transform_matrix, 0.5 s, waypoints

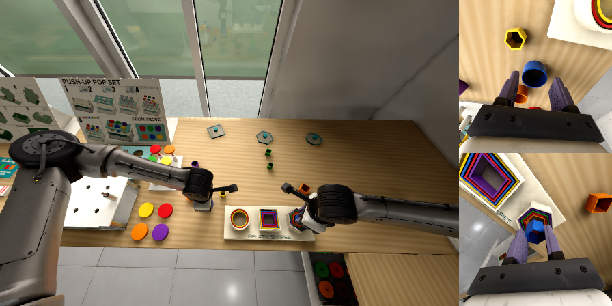R 347 -229 90, 1 1 -100, 90 -44 0, 32. L 378 107 51, 0 0 -100, -100 -7 0, 55. Base. Camera 229 7 628, 54 5 -84, 10 -100 0
right matrix: 0.437 0.899 0.008 0.347 0.899 -0.437 0.006 -0.229 0.008 0.004 -1.000 0.090; gripper: 0.032
left matrix: 0.072 -0.997 0.004 0.378 -0.997 -0.072 0.001 0.107 -0.001 -0.004 -1.000 0.051; gripper: 0.055
base: 0.000 0.000 0.000

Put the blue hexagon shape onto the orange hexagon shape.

right matrix: 0.437 0.900 -0.001 0.348 0.900 -0.437 0.001 -0.229 0.001 -0.001 -1.000 0.082; gripper: 0.031
left matrix: 0.073 -0.997 0.004 0.379 -0.997 -0.073 0.001 0.108 -0.001 -0.004 -1.000 0.047
